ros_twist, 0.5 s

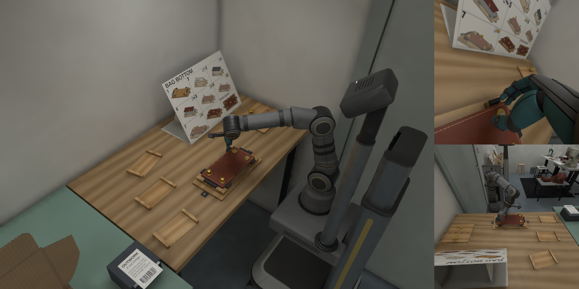R 436 127 84, 0 1 -100, 53 -85 -1, 29, tips 13 18 104, 20 60 106, 6 60 105. Base. Camera -179 1008 1006, 46 -60 -65, -79 -62 1

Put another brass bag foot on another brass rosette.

twist: {linear: {x: 0.014, y: -0.239, z: -0.004}, angular: {x: -0.01, y: -0.01, z: 0.52}}
gripper: {position: 0.029}
thumb: {thumb_x: 0.000, thumb_y: 0.000, thumb_z: 0.000}
index: {index_x: 0.000, index_y: 0.000, index_z: 0.000}
middle: {middle_x: 0.000, middle_y: 0.000, middle_z: 0.000}
cmd_vel: {linear: {x: 0.000, y: 0.000}, angular: {z: 0.000}}
